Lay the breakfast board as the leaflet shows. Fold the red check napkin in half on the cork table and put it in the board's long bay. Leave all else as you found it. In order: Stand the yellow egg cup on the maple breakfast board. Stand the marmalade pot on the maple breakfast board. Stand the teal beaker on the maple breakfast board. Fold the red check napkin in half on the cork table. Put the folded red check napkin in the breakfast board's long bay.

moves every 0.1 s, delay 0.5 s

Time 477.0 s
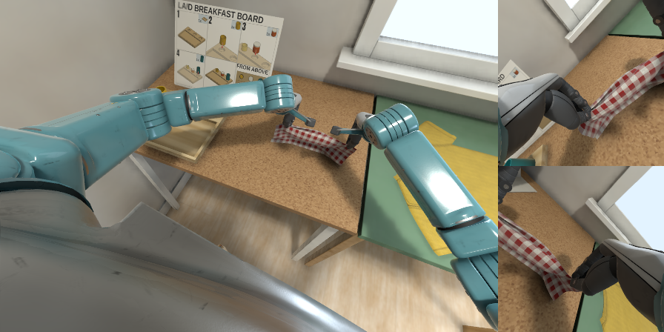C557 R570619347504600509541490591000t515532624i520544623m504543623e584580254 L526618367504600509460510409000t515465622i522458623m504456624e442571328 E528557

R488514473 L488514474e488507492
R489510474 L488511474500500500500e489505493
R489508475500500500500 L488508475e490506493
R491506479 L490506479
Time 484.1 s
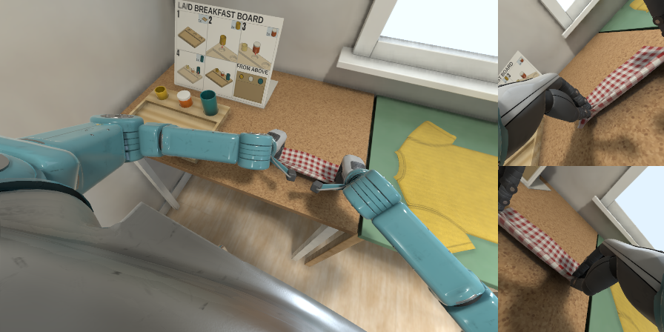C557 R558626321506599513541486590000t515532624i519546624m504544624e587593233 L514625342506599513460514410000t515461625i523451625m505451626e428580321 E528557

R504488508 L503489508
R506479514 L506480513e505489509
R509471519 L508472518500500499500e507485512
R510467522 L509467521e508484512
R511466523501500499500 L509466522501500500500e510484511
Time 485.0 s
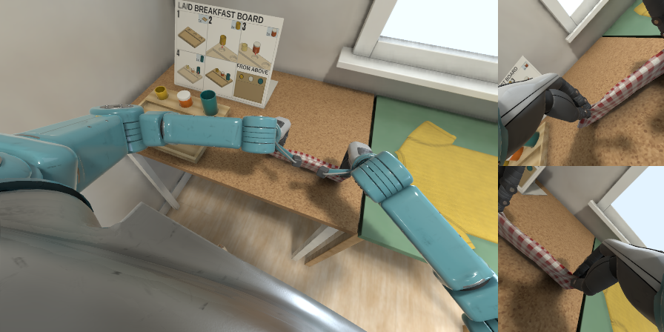C557 R561617327506599513541486590000t515532624i518546624m504544624e588589238 L517617347506599513460514410000t515461625i523451625m505451626e430575325 E528557

R502493504 L501494504
hold
hold
L500500500
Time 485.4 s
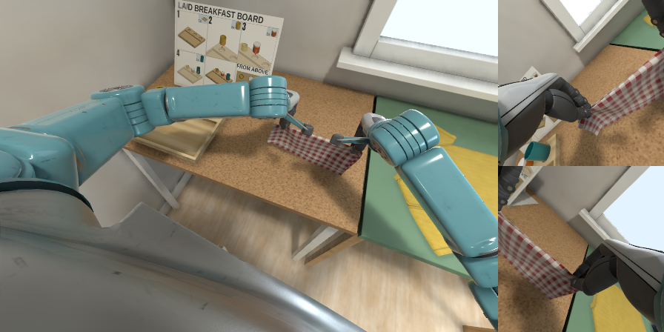C557 R565603336506599514540485590000t515532624i519546624m504544624e589582248 L521603356506599514460515410000t515461625i523451625m505451626e435569329 E528557

hold
hold
hold
hold
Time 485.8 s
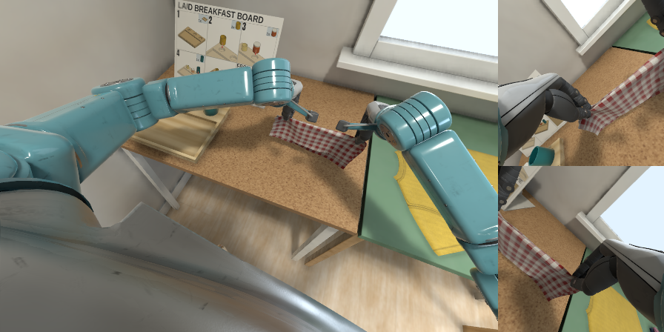C557 R566599339506599514540485590000t515532624i518546624m504544624e589580250 L522599359506599514460515410000t515461625i523451625m505451626e436567330 E528557

hold
hold
hold
hold
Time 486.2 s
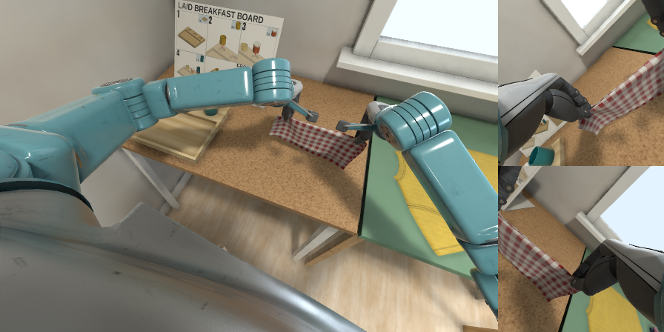C557 R566599339506599514540485590000t515532624i518546624m504544624e589580250 L522599359506599514460515410000t515461625i523451625m505451626e436567330 E528557

hold
hold
hold
hold
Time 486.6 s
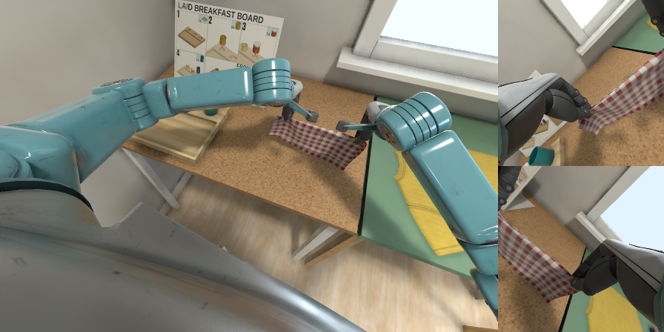C557 R566599339506599514540485590000t515532624i518546624m504544624e589580250 L522599359506599514460515410000t515461625i523451625m505451626e436567330 E528557

hold
hold
hold
hold
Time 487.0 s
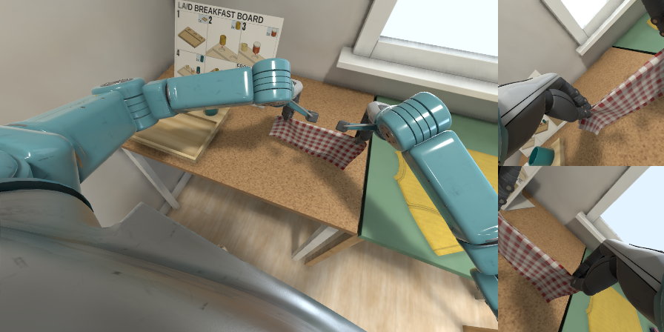C557 R566599339506599514540485590000t515532624i518546624m504544624e589580250 L522599359506599514460515410000t515461625i523451625m505451626e436567330 E528557

hold
B501501503
B502502512
B504505526
B506507540
B508509551
B510511560
B510513566
B511514570
B511514572
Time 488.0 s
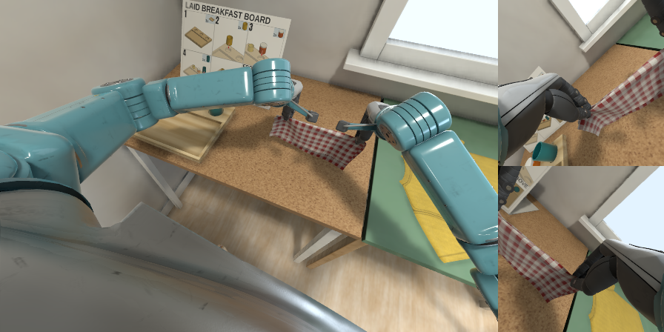C557 R566599339506599514540485590000t515532624i519546624m504544624e588580250 L521599359506599514460515410000t515461625i523451625m505451626e435567330 E528557

B511513570
B510512566
B509511560
B507510551
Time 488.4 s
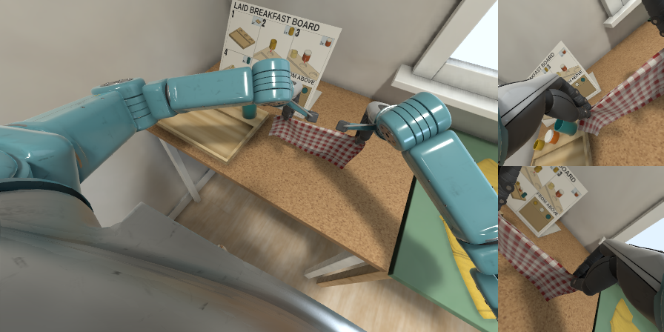C557 R566599339506599514540485590000t515532624i519546624m504544624e588580250 L521599359506599514460515410000t515461625i524451625m505451626e435567330 E528557

B506507539
B504505526
B502502513
hold
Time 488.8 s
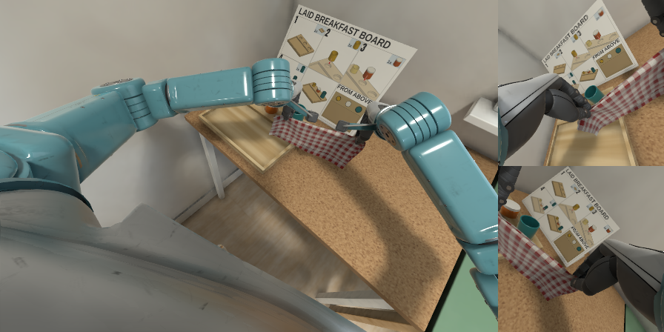C557 R566599339506599514540485590000t514532623i519546624m504544624e588580250 L522599359506599514460515410000t515461625i524451625m505452626e436567330 E528557

hold
hold
hold
hold
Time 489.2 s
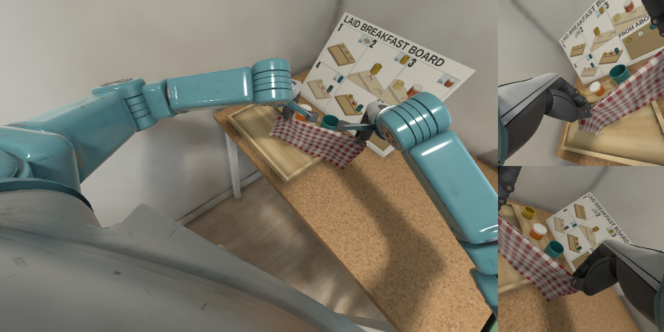C557 R566599339507599514540485590000t514532623i519546624m504544624e588580251 L522599359506599514460515410000t515461625i524451625m505452626e435567330 E528557

hold
hold
L500500500
hold
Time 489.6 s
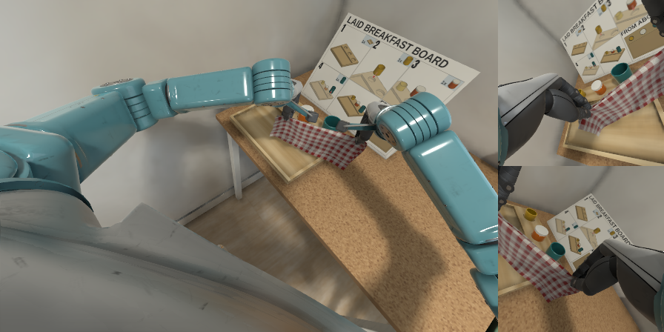C557 R566599339506599514540485590000t514532623i519546624m504544624e588580250 L522599359506599514460515410000t515461625i524451625m505452626e436567330 E528557

hold
R500500501 L500500501
R498500504500502501500 L500500507500502500500
R495500508501503501500 L500500515500504500500
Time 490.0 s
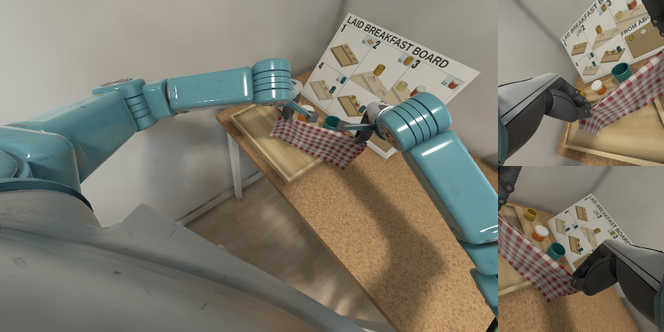C557 R566599339506599514540485590000t514532623i519546624m504544624e589580250 L522599359506599514460515410000t515461625i524451625m505452626e436567330 E528557

R491500514502506502500 L499500527500507500500
R487500520502509503500 L499500538500509500500
R485500523502510504500 L499500544500510500500
R484500524503510504500 L499500546500511499500
R484500524503511504500 L500500546501512499500
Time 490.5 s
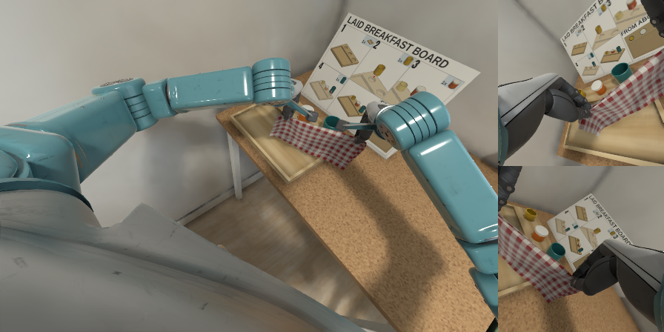C557 R566599339506599514542485590000t514532623i519546624m504544624e588580251 L522599360506599514459515410000t515461625i524451625m505452626e435567330 E528557

R484500524503511504500 L500500546501512499500
R484500524504510504500e480484519 L500500546500512500500
R485502524504510503500e486479519 L500502544500511500500
R489510518503508502500e489483515 L500510535501509500500
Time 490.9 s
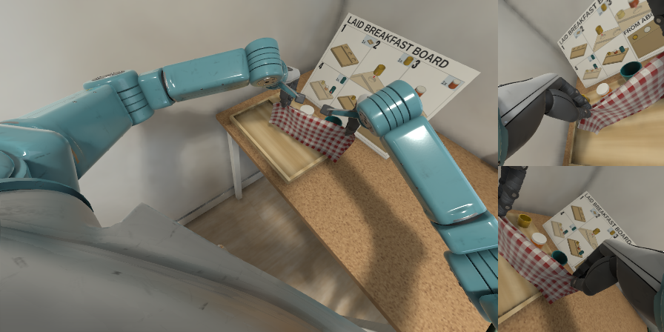C557 R561599347504599516552485584000t514532623i519546624m504544624e580579257 L522599374507599513448514416000t515461625i524451625m505452626e434564331 E528557

R492519512502505502500e491491508 L498520524501506500500
R491527502501503501500e496498501 L494527510
R489532494e501502498 L488532497
R484532487500500500500e504504497 L481531489501500500500
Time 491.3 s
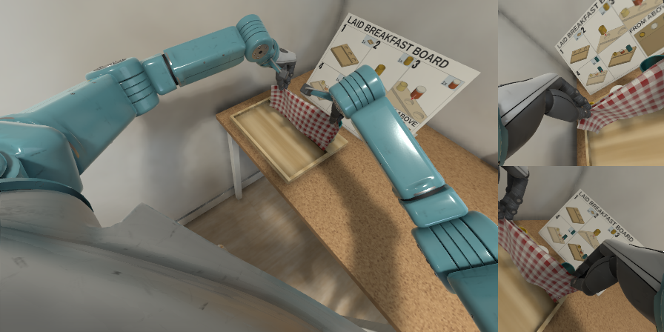C557 R554599358500598520566485574000t515532623i519546624m504544624e570574266 L522599394510599511434515426000t515461625i524451625m505452626e439559333 E528557

R479528483e503504497 L476528485
R476526481e501503498 L473526482
R475526480e498502499 L472526482
R475526480e494506498 L473526482
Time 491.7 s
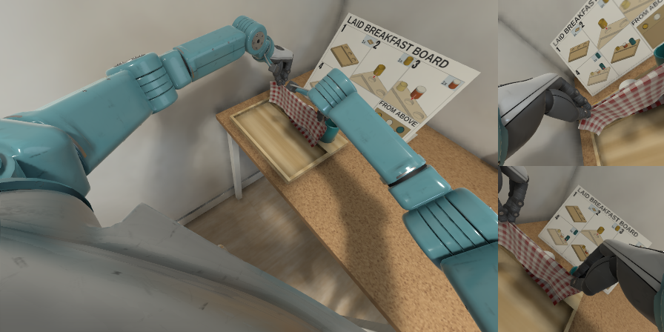C557 R549606363500597523572484567000t515532624i518546624m504544624e565569270 L521606404511599510428515433000t515461625i524451625m505452626e446559333 E528557

R476526481 L473525482
R477524481 L474523483
R478521482 L476519485
R483516485 L481515488
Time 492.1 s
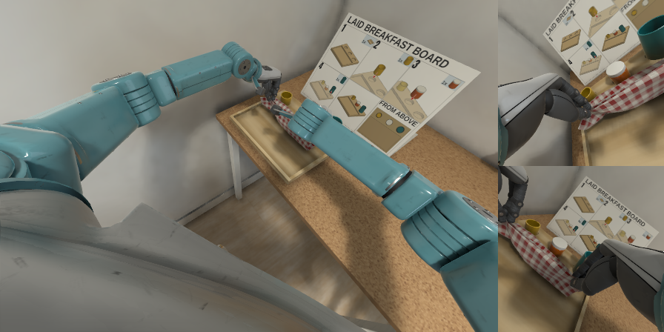C557 R541618358500597524573484567000t515532624i518546624m504544624e565571270 L512618398512599511428516433000t515461625i524451625m505452626e435566331 E528557

R488512489 L486510491
R494508493 L492506495
hold
hold
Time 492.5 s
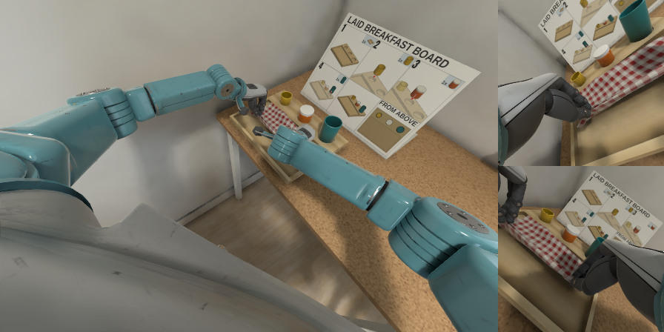C557 R530628350500597524573484567000t515532624i518546624m504544624e561574268 L502628391512599511428516433000t515461625i524451625m505452626e423570326 E528557

hold
R500501498
Rt501512497i501492497m500499499 Lt502482494i497508497m500505497
Rt501506498i502503500m500508500 Lt501493497i498500500m499496499
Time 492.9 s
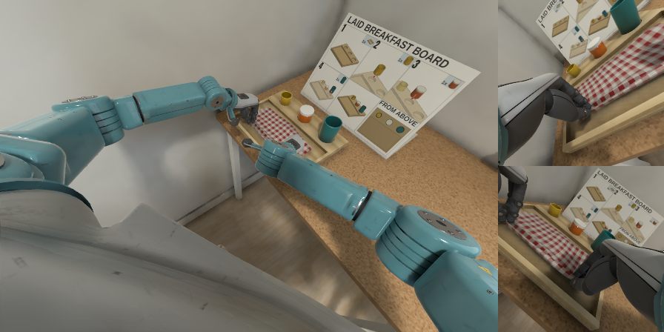C557 R524633346500597524573484567000t515532624i518546624m504544624e557577267 L496633387512599511428516433000t515461625i524451625m505452626e418572323 E528557

Rt500499500i502514502m500516501 Lt501506499i498488501m499487500
Rt500495501i501518501m500519502 Lt500511499i499486500m500488500
Ri501516501m500513501 Lt501513499i499484500m500488500
Ri500508500 Lt500507500i499491500
Li500497500
hold
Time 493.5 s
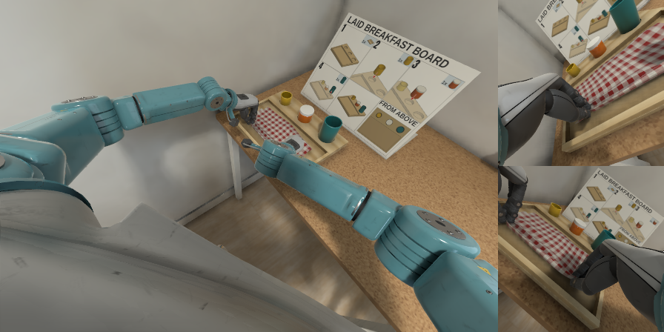C557 R524633346500597524573484567000t515532624i519546624m504545624e557577267 L496633387512599511428516433000t515461625i523451625m504451626e417572323 E528557

R499500498 L498500499
R497500494 L494499498e494494500
R496496492 L491495498e491492500
R496489492 L491489499
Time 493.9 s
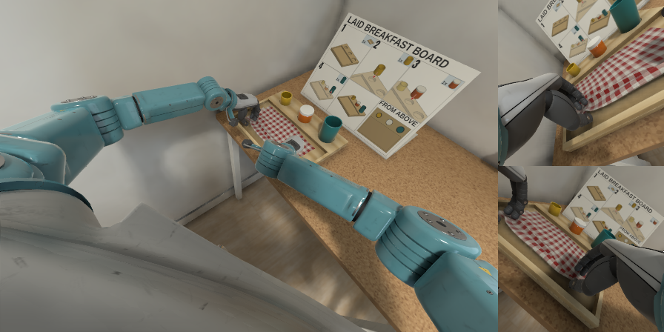C557 R524633346500597523573484567021t515528624i521565626m504564625e558578267 L496633387511599511428516433022t515472624i521434626m504436625e417571323 E528557

R497481492 L492482499
R500474491500498500500e515493502 L494474499
R504470485501495499500t500495500i500505500m500506500e525492500 L494469499501500499500t500505500i500495500m500495500
R509468477502491498500t500490500i500511500m500511500e534492495 L493467498502500497500t500510500i500489500m500489500
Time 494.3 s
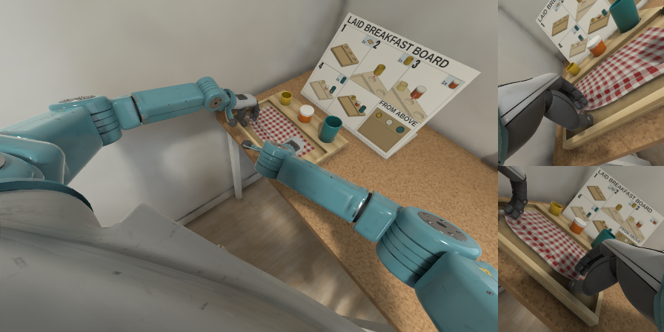C557 R524633345500597523572484567022t516528625i521566625m504565625e558578266 L495633387511599511428516433023t515472624i521434626m504435625e416571323 E528557

R511469473503489497500t500485500i500515500m500515500e537493492 L493468497502500497500t500515500i500485500m500485500
R511471473502490498500t500486500i500514500m500514500e535492491 L494471497502500498500t500514500i500486500m500486500
R509477479501492498500 L496478498502500498500
R507484486501494499500 L497485499
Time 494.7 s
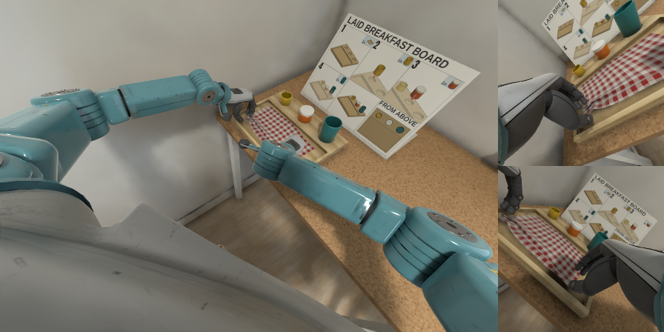C557 R523626341499597523572484568022t516528625i521566625m504565625e562577266 L491626387511599511428516433023t515472624i521434626m504435625e411567323 E528557

R503492492501496499500 L498492499
R501497497
hold
L500500501
